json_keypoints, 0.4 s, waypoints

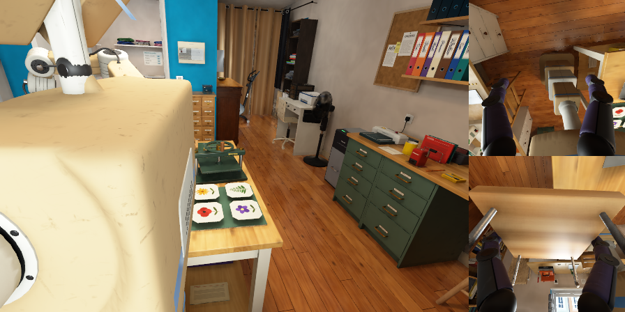R 391 -394 1126, 3 37 -93, -100 8 0, 126, tips 0 -81 142, 0 81 142. L 389 128 1184, 0 0 -100, 0 -100 0, 126, tips 0 75 146, 0 -74 147. Base. Camera -154 327 1464, -10 -90 -41, -99 9 5
{"right": {"points": [387.2, -438.6, 1237.4, 463.6, -399.7, 1126.1, 317.9, -388.6, 1125.9], "thumb": [0.0, -81.1, 142.0], "index": [0.0, 80.9, 142.0]}, "left": {"points": [389.1, 127.6, 1303.8, 389.0, 54.8, 1183.6, 389.1, 200.9, 1184.0], "thumb": [0.0, 74.6, 146.0], "index": [0.0, -74.1, 146.5]}, "base": [0.0, 0.0, 0.000]}

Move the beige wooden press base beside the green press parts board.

{"right": {"points": [387.5, -438.7, 1239.4, 463.6, -399.3, 1128.1, 317.9, -389.0, 1127.9], "thumb": [0.0, -58.0, 149.6], "index": [0.0, 46.9, 151.0]}, "left": {"points": [389.0, 127.2, 1302.8, 388.9, 54.2, 1182.8, 388.9, 200.3, 1182.9]}, "base": [-101.4, 20.6, 0.069]}
